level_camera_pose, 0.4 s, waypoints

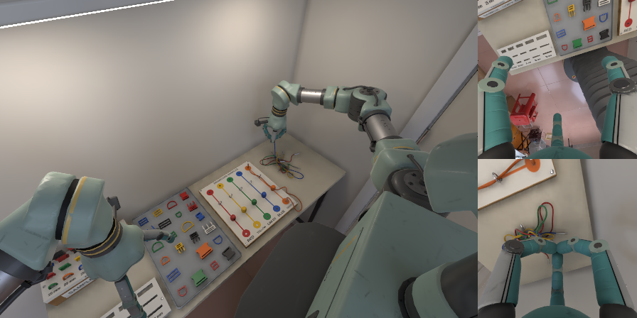R 148 659 744, -7 100 4, 18 -2 98, 3, tips 0 -9 132, 7 3 132, -10 6 133. L -206 467 136, 0 100 0, 62 0 78, 142, tips 0 82 147, 71 -41 147, -71 -41 147. Base. Camera 1537, 0 73 69, 100 1 0
R537665436493600504518498598003t500500500i500500500m500500500 L448617284500600500562500578142t500500500i500500500m500500500 B500500500

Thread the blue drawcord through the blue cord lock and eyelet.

R542639430481598509554503584000t500503498i496499497m506497497
